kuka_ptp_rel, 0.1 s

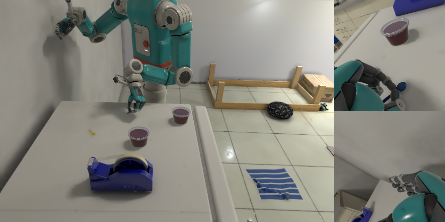R joints 21 46 -6 133 -118 48 -68, 354 -90 1129, 25 97 7, 91 -20 -37, 63, tips 10 -8 81, 14 69 82, 3 70 83, -8 70 80, -19 69 68. L joints -1 12 -19 120 -34 -100 111, 301 187 876, 47 -2 -88, -1 -100 2, 0, tips 12 -23 72, 13 -33 72, 5 -29 45, -6 -27 40, -15 -26 36. Torso joints 408. Camera 790 805 1371, -63 -57 -53, -69 72 4

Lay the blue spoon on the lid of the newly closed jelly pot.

L: PTP_REL {A1 0.26, A2 0.31, A3 0.54, A4 0.56, A5 0.51, A6 -0.40, A7 -0.65}
